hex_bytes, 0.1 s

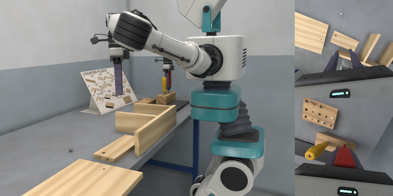R 144 305 1760, 0 100 0, 28 0 96, 42. L -114 171 926, 0 100 0, -6 0 100, 44. Base. Camera 420, -1 21 98, 100 3 0

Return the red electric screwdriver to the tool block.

8008008008008008007C6800800800800800800A89800800800
